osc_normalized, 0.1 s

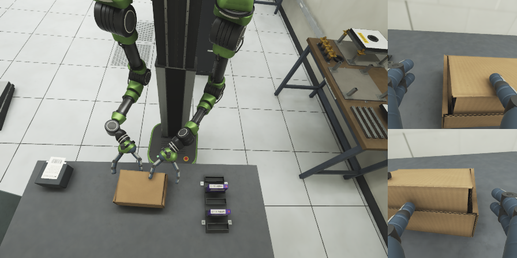R 520 -184 973, 93 16 -34, 17 -98 1, 116, tips 0 -67 145, 12 66 146, -12 66 146. L 557 9 1003, 94 -8 -34, -8 -100 1, 115, tips 0 67 145, 12 -65 147, -12 -66 147. Base. Camera 808 79 1930, -51 6 -86, -5 99 10

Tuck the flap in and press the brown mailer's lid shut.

[-0.023, -0.045, 0.032, 0.000, 0.000, 0.000, -0.56, 0.000, 0.037, 0.000, 0.000, -0.036, 0.000, 0.000, -0.040, 0.000, -0.013, -0.001, -0.042, 0.000, 0.000, 0.000, -0.82, 0.000, 0.000, 0.000, 0.000, 0.000, 0.000, 0.000, 0.000, 0.000, 0.000, 0.000, 0.000]
